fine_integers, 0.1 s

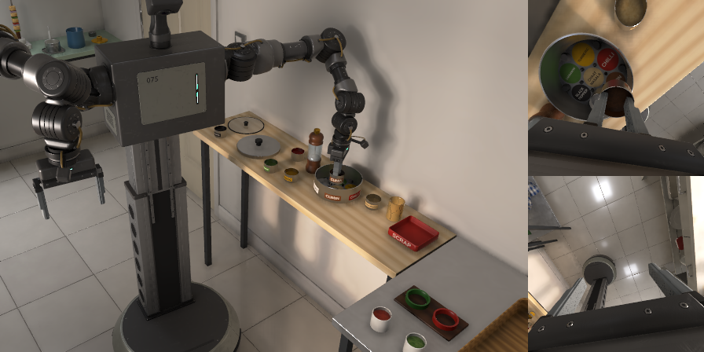R 515 -396 478, 0 0 -100, 0 -100 0, 110. L 239 595 116, 2 -4 -100, 62 -79 4, 31. Base. Camera 1535 -538 1185, -71 44 -54, 51 86 4
51545,-39639,47768,31411,-17,1,11000,23950,59515,11589,29307,10100,154,3052,0,0,0

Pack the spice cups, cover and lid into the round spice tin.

51575,-39602,47755,31415,-15,-2,11000,24007,59498,10878,29309,10105,150,3375,11,0,-3
